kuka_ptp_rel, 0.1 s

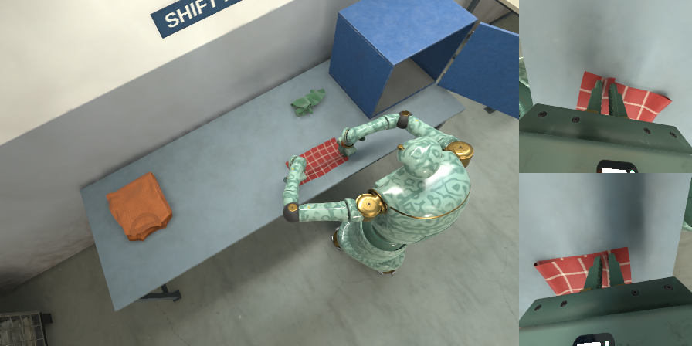R joints 84 4 -86 88 108 -111 27, 458 48 17, -1 1 -100, -100 -2 1, 13. L joints 100 68 -105 109 109 -87 -22, 463 359 17, 1 -1 -100, 100 3 0, 13. Torso joints 244. Base. Camera -42 685 1547, 39 -9 -92, -47 -88 -11

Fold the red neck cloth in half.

R: PTP_REL {A1 0.06, A2 0.09, A3 -0.09, A4 0.36, A5 0.07, A6 -0.02, A7 0.31}
R: GRIP(19.1)
L: PTP_REL {A1 0.04, A2 0.18, A3 -0.01, A4 0.32, A5 -0.04, A6 -0.06, A7 0.20}
L: GRIP(19.0)
